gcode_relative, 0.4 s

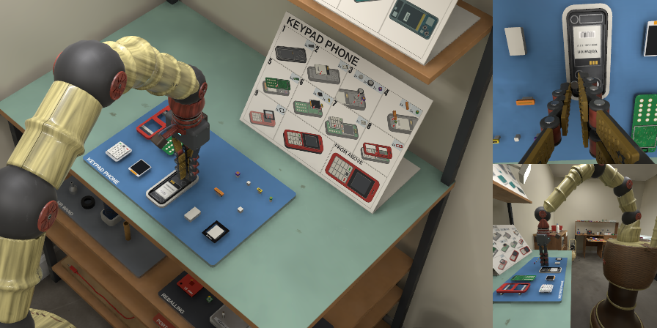R 640 219 54, 0 0 -100, -2 100 0, 9. Camera -155 -689 1502, 48 44 -76, 70 -71 3

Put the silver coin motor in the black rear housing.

G91 G1 X-4.0 Y5.2 Z-9.6 A0.0 B0.0 C0.0 S6.8
